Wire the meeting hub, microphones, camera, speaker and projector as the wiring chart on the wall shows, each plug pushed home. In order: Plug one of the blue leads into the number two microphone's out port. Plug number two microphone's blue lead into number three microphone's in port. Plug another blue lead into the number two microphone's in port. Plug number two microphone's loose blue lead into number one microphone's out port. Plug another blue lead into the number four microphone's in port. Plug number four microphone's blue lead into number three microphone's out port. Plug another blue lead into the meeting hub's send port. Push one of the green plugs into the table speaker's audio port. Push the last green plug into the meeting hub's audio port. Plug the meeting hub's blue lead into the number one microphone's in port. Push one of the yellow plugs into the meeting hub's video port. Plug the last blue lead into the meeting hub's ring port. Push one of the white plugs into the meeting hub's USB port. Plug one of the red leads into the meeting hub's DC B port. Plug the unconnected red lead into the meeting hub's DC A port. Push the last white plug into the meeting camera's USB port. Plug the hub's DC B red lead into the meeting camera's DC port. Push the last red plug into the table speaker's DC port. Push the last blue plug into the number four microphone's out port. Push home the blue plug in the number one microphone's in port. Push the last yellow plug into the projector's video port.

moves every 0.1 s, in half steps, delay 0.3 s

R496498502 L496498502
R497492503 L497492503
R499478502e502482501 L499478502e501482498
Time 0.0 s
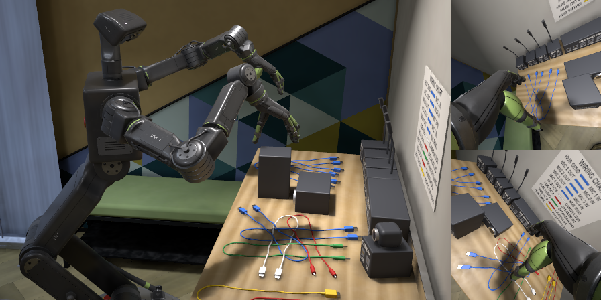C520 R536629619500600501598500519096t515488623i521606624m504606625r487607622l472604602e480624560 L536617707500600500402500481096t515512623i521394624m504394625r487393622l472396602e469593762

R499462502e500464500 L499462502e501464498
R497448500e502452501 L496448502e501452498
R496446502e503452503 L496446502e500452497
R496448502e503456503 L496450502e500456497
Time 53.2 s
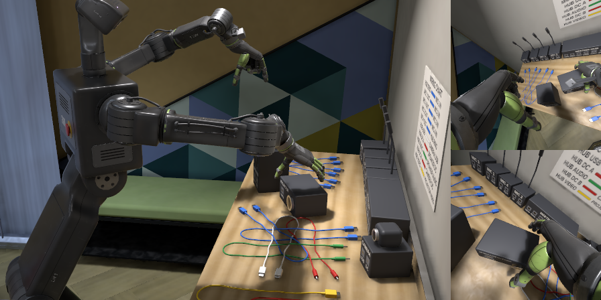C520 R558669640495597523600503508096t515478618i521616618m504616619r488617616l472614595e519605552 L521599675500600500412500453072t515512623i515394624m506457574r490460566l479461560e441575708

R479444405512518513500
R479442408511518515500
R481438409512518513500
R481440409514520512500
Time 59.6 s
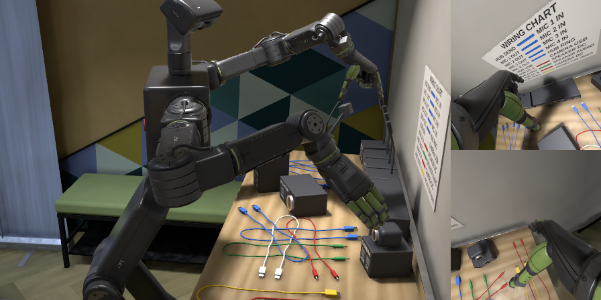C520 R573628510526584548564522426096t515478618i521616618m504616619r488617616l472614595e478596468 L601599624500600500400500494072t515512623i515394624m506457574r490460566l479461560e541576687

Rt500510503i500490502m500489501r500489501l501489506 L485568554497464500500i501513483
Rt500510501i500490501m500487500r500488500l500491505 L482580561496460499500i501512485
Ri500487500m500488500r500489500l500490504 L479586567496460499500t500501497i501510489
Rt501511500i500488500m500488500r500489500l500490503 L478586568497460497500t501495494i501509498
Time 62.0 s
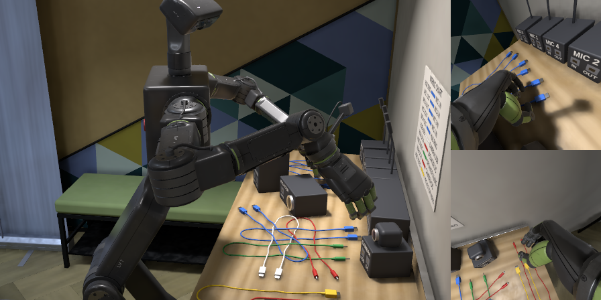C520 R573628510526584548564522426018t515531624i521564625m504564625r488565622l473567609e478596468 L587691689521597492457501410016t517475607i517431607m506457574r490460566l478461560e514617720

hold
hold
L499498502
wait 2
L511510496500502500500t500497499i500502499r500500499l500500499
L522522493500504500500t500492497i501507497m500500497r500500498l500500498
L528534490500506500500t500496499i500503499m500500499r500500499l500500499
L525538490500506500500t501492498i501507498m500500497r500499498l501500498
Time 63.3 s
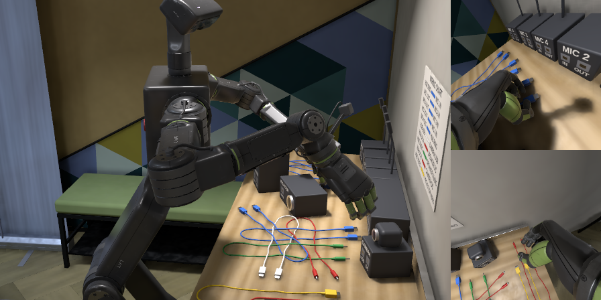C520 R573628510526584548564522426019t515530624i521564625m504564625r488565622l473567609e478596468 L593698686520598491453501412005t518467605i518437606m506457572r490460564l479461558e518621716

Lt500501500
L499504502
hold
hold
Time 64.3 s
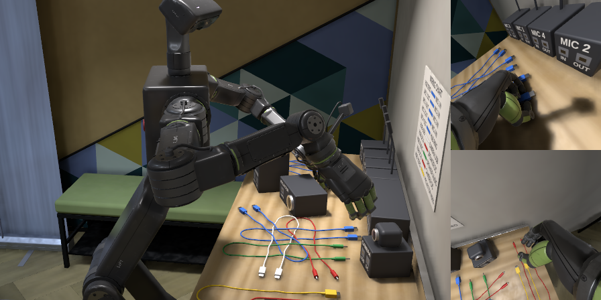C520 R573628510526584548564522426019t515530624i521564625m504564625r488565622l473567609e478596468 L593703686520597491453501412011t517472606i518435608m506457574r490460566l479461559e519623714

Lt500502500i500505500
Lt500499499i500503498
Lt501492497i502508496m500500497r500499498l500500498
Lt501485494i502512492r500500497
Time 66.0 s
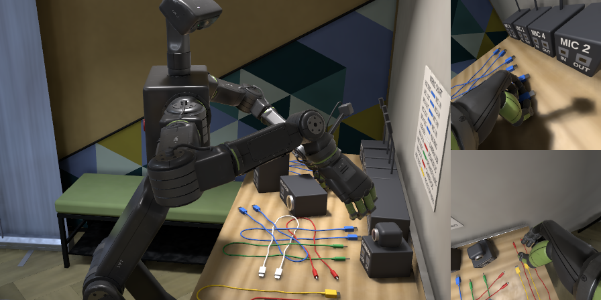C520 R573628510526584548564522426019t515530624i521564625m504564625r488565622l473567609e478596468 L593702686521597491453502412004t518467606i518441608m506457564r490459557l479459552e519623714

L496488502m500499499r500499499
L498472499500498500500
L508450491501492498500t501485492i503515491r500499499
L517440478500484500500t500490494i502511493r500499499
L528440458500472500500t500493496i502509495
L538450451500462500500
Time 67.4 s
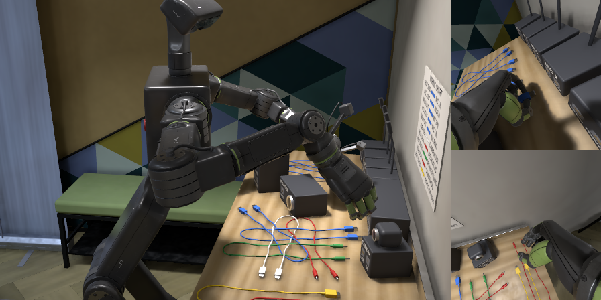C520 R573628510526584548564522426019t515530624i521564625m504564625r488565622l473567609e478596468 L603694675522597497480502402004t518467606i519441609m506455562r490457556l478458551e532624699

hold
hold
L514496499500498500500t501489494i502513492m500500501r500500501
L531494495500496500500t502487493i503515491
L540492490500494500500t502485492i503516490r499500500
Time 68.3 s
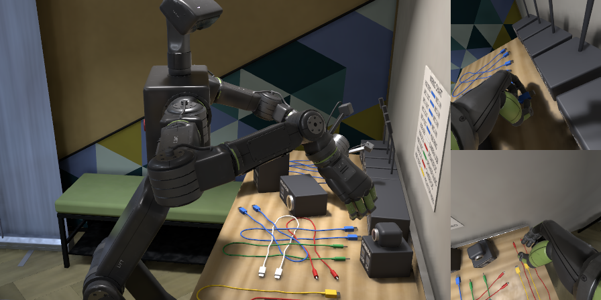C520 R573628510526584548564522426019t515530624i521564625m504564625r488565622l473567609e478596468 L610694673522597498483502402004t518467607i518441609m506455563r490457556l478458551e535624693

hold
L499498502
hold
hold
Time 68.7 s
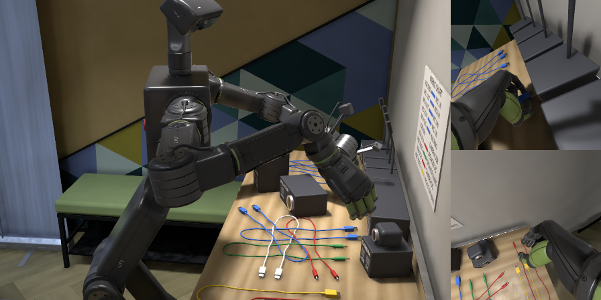C520 R573628510526584548564522426019t515530624i521564625m504564625r488565622l473567609e478596468 L615693672522598498483502401004t518467607i518441609m506455563r489457556l478458551e539624688

hold
L501500498
L504502498498498499500
L504500498
L506498500
L506498500
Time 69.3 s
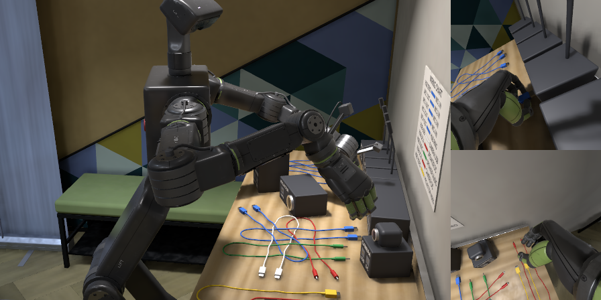C520 R573628510526584548564522426019t515530624i521564625m504564625r488565622l473567609e478596468 L616694672522597498483502401004t518467607i518441609m506455563r489457556l478458551e539624687

L504498501
L504498501
L507498501
Lt501482490i504519488
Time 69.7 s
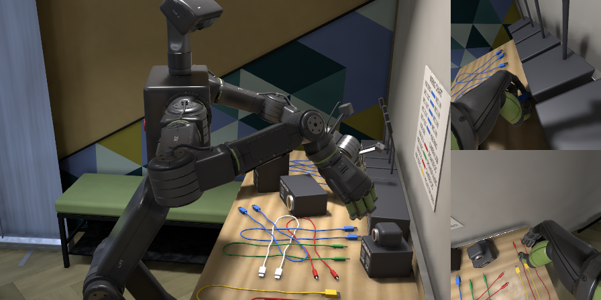C520 R573628510526584548564522426019t515530625i521564625m504564625r488565622l473567609e478596468 L617694672523597498484502401004t518467607i518441609m506455563r489457556l478458551e539624685

Lt502479487i505522485
Lt503477485i506524482
Lt503474482i506526479
Lt504472480i507528477
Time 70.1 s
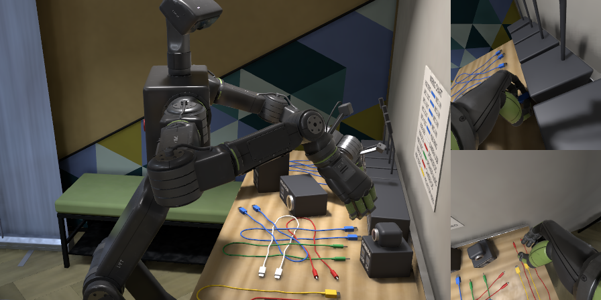C520 R573628510526584548564522426019t515530624i521564625m504564625r488565622l473567609e478596468 L618694672523597498484502401004t517467607i518441609m506455563r489457556l478458551e540624684

Lt504471478i507529475
hold
hold
L503494500500496500500t505471477i508531473
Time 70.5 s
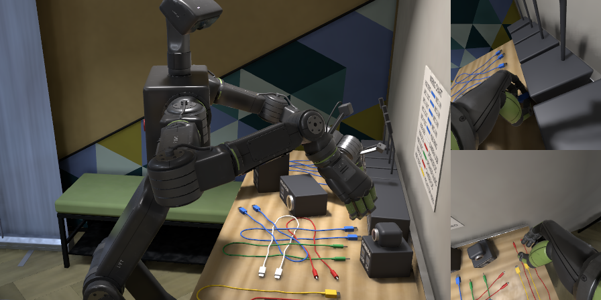C520 R573628510526584548564522426019t515530624i521564625m504564625r488565622l473567609e478596468 L618694672523597498484502401004t517467607i518440609m506455563r489457556l478458551e540624684

L507492498500494500500t505470477i508531472
L510492498500494500500m500500499
L510492498t506471477
L508494499
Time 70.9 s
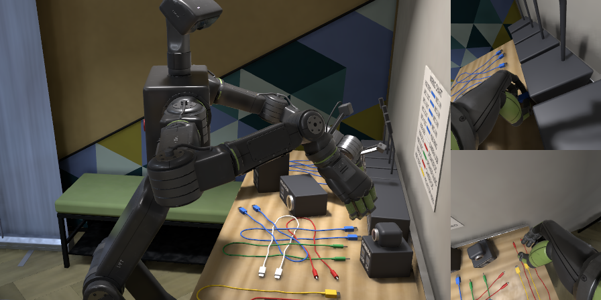C520 R573628510526584548564522426019t515530624i521564625m504564625r488565622l473567609e478596468 L618694671523597499486502401003t517466606i518440609m506455563r489457556l478458551e540624683

L510494498
hold
hold
hold
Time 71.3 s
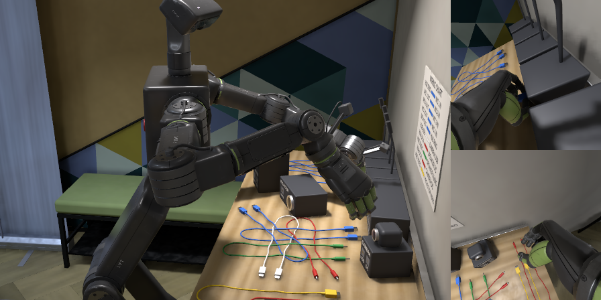C520 R573628510526584548564522426019t515530624i521564625m504564625r488565622l473567609e478596468 L620694671522597499488502401003t515465606i518439609m506455562r489457556l478458551e541624681

hold
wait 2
L502496501498506499500t504484490i504520488
L502496501498508499500t500499500i500501500
L502498501500506500500t500502500i500498500
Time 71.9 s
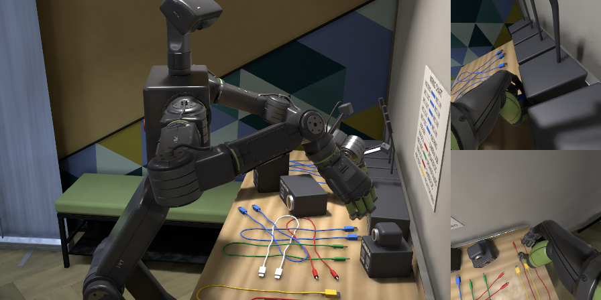C520 R573628510526584548564522426019t515530624i521564625m504564625r488565622l473567609e478596468 L620694671522597499488502401003t515465606i518439609m506455562r489457556l478458551e541624680

Lt499504501i499495500
Lt501506500i500494499m500501503r500501502l500501501
L495498503t502505500i500496499m500501506r501503503l501503503
L488498505t502502499i500499499r500502506l501502505
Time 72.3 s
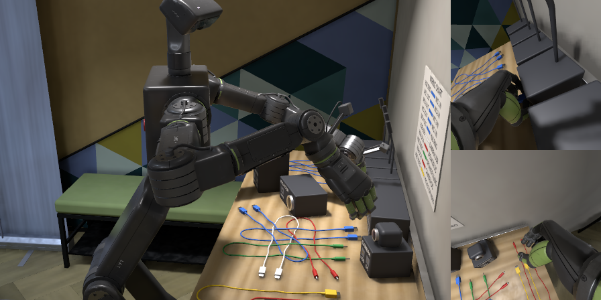C520 R573628510526584548564522426019t515530624i521564625m504564625r488565622l473567609e478596468 L620694671523597498484502401005t515467607i518438610m506455562r489457556l478458551e541624681

L478498507500502500500i500501499m500500506r500501504l500501503
L471500509m500500506r500500503l500500502
L469502508m500500505r500500502l500499503
L474500506500502500500i500501500m500500503r500500502
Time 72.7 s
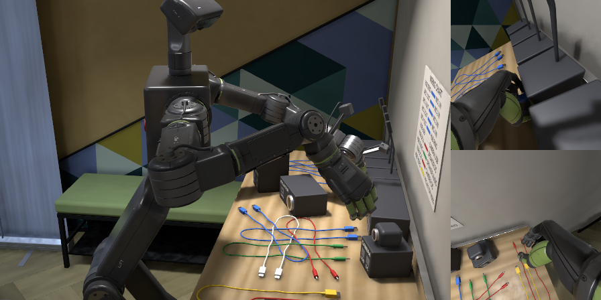C520 R573628510526584548564522426019t515530624i521564625m504564625r488565622l473567609e478596468 L619694671523597498484502401012t517472606i518433608m506456568r490460561l479461555e541624682

L476500506r500500502
L485498503m500500501r500500502l501500501
L493498502r500500502
Lr500500502l500501501
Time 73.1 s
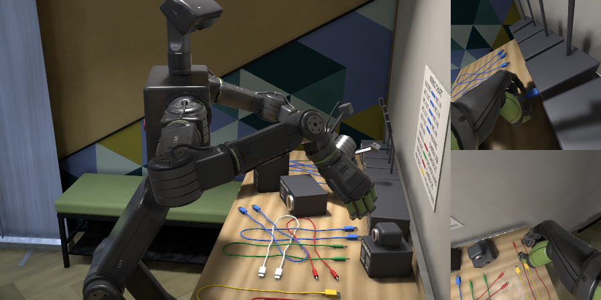C520 R573628510526584548564522426019t515530624i521564625m504564625r488565622l473567609e478596468 L614694672523597498482502402011t517471606i518434608m506456573r490460563l478460558e538624688

Ll500501501
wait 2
Lt500495500i500505500
L500498500
Li500505500
L502498501498498499500i501505500
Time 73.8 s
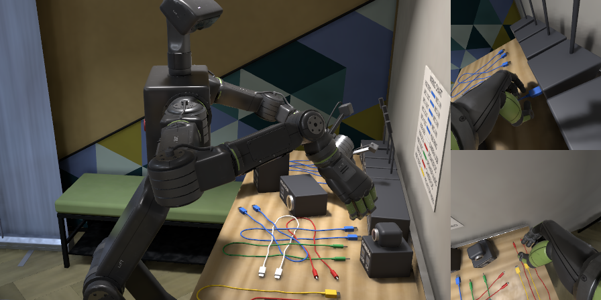C520 R573628510526584548564522426019t515530624i521564625m504564625r488565622l473567609e478596468 L613694673522597498482502402011t517471606i518435608m506456574r490460566l478461559e537624690

L502498501i500505500
Lt501503501i501505500
Li500505500
L499498502t500499499i500502498
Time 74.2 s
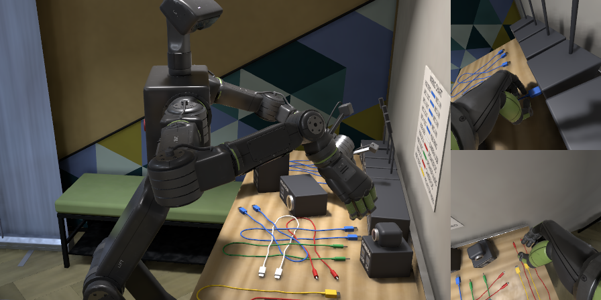C520 R573628510526584548564522426019t515530624i521564625m504564625r488565622l473567609e478596468 L613694672523597498483502401003t517466606i518440608m506456574r490460566l478461559e537624690

Lt501490496i502507495m500500498r500500498l500499498
L500498500t501482491i503514490m500500497r500500497l501500497
Lt502479487i504519486m500500497r500500497l501499497
L500498500500500500500t503481488m500500497r500500497l501499497
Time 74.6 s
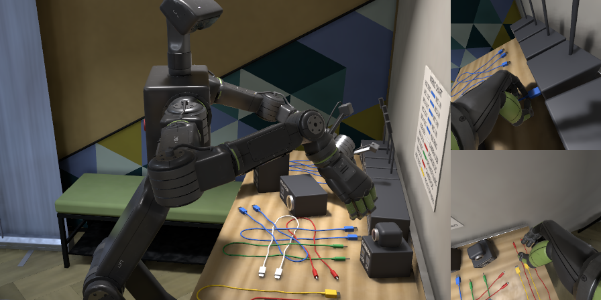C520 R573628510526584548564522426019t515530624i521564625m504564625r488565622l473567609e478596468 L613694672523597498483502401002t518468607i519445608m506456574r490460566l478461559e538624689

Lt503481488i504518487m500500497r500500497
Li504519487m500500497r500500497l500500498
Lt503477484i505522483m500500497r500500497l500500498
L503496503t505473478i507526477m500500497l500500498
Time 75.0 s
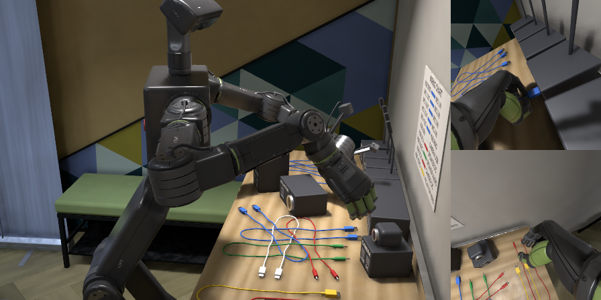C520 R573628510526584548564522426019t515530625i521564625m504564625r488565622l473567609e478596468 L613694672523597498483502401000t518462604i519447606m506456571r490460563l479460556e538624689

L506496502500498500500t505472477i507527476m500500497r500499497l500499498
L510494501500496500500t505471476i507527475m500500497l500499498
L514492499498494499500
L520490496498494499500
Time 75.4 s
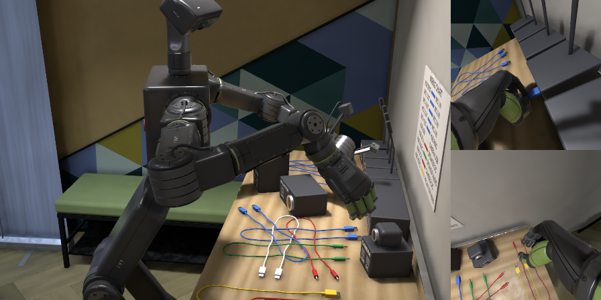C520 R573628510526584548564522426019t515530624i521564625m504564625r488565622l473567609e478596468 L613694672522597498484502401000t518461605i519448607m506456567r490460559l479460553e538624689

L522490493500494497500t506472475m500499498r500499499l500499499
L525488490500496497500t507472475i508529473
L526488485498496499500
L530488484498496499500r499498499
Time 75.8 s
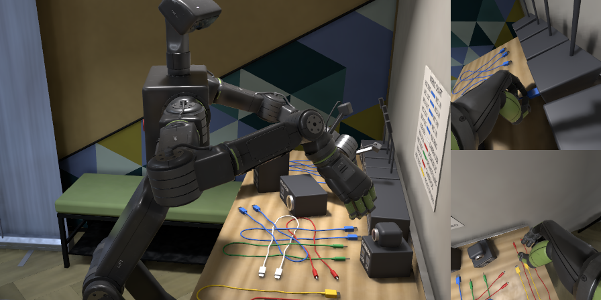C520 R573628510526584548564522426019t515530624i521564625m504564625r488565622l473567609e478596468 L614694673522598499488502401000t516460606i519446608m507456564r490459557l478459552e539624686

L531486482500498497500
L531486482
L531486482498502496500
hold
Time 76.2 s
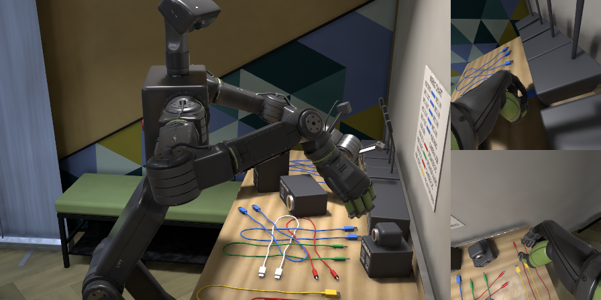C520 R573628510526584548564522426019t515530624i521564625m504564625r488565622l473567609e478596468 L615694674521598501494502400000t514457605i519443608m507455562r490458556l478458551e540624683

hold
hold
L523488488500510497500t509478479i508531476m500500501r500500501l500501501
L512492495500514497500t506489491i504519489m500501505r500500503l501502503
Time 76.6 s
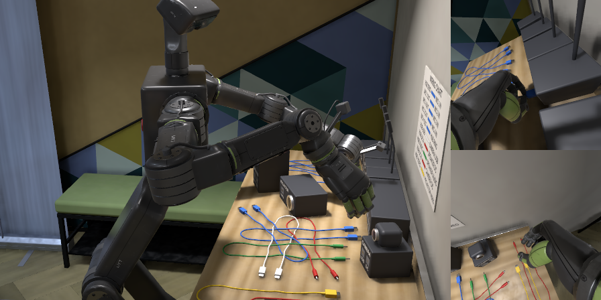C520 R572627510527584548564522426019t515530624i521564625m504564625r488565622l473567609e478596468 L615694673521598501496502400000t514456605i518442608m507455562r490457556l478458551e541625681

L506494500500516497500t504506499i500503498m500499508r500502507l501501505
L497498500498514499500t504511501i500495500m500501509r500502508l501502505
L492500493498512499500t504511501i499494500l500501503
L486502488500508500500t502510502i499494500m500501504r500501503l500500502
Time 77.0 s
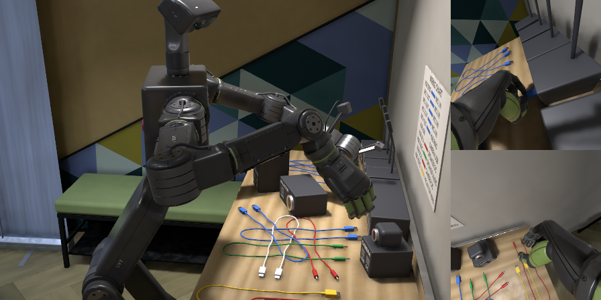C520 R573628510526584548564522426019t515530624i521564625m504564625r488565622l473567609e478596468 L615694674522598500491502400000t514457606i519444608m507456565r490457558l478459553e540624684

Lt501504501r500500502l500500502
Lt499500500i500499500
Lt499498500i500501500r500500501
Li500502500l501500501
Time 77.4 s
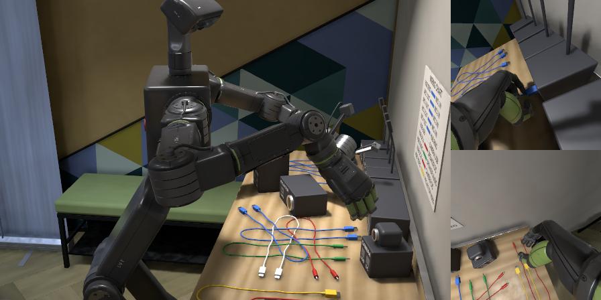C520 R574628509526584548564522426019t515530624i521564625m504564625r488565622l473567609e478596468 L614694672523597498484502401008t518469606i518436608m507457573r490460565l478460557e538624689

hold
Li500503500
hold
Li500503500
L497496500t500507500i500495500
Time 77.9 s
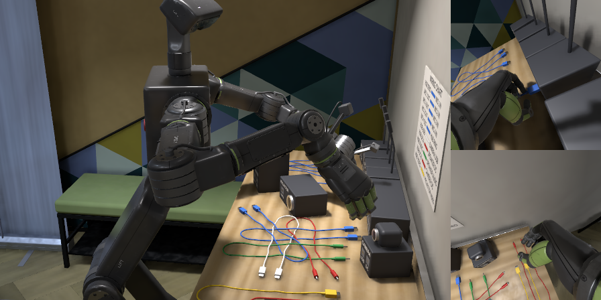C520 R573628510526584548564522426019t515530624i521564625m504564625r488565622l473567609e478596468 L613694672522597498484502401007t517468607i518436608m507456574r490460566l479460559e538624689

L493484502500502500500
L489468509500506497500i499494499
L487454531498516490500
L485452551495528485500i500499500
L488464566492538482500
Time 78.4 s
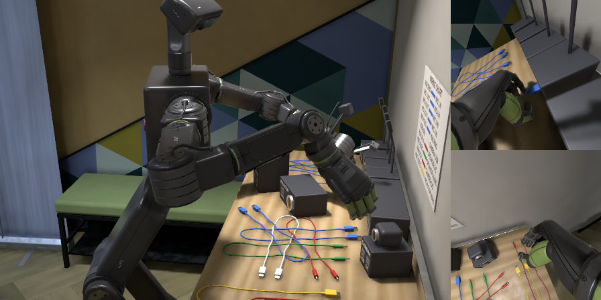C520 R573628510526584548564522426019t515530624i521564625m504564625r488565622l473567609e478596468 L613692672523597498483502402014t517473607i518433608m507456574r490460566l479460559e538624690

L491476574491544479500i500501500
L489490577489548482500
L486496580488550487500
L478504587488550492500
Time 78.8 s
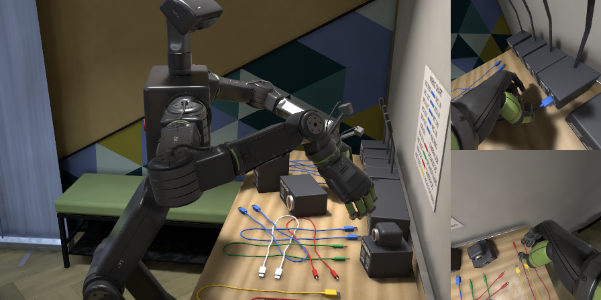C520 R573628510526584548564522426019t515530624i521564625m504564625r488565622l473567609e478596468 L611684683532594488461501408016t517474607i517431608m507456574r490460566l479460559e528618707

L470512580493548496500
L464518545500540497500
L462520507507530495500
L474526488507516498500
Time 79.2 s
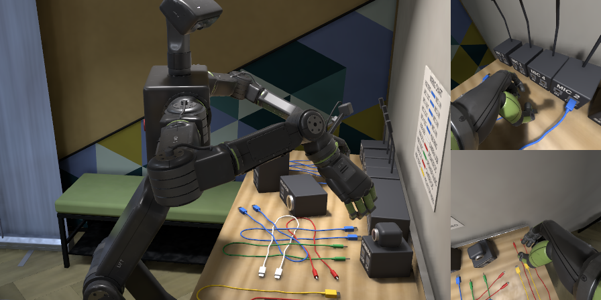C520 R573628510526584548564522426019t515530624i521564625m504564625r488565622l473567609e478596468 L607684699530590468431498428016t517475607i517431608m507456574r490460566l479460559e511614723

L487526491504506498500
L497516495
L498504499500500500500
hold
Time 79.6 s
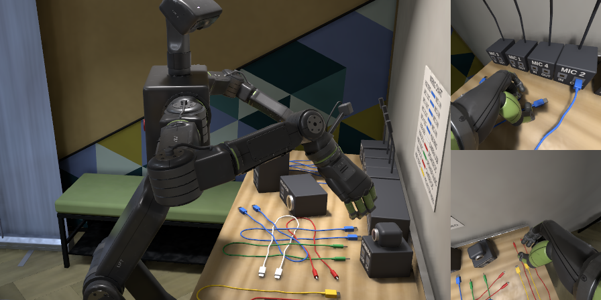C520 R573628510526584548564522426019t515530624i521564625m504564625r488565622l473567609e478596468 L601689702526591466419501442016t517475607i517431608m507456574r490460566l479460559e503613727

L499498502
hold
hold
hold
L506508490505498504500
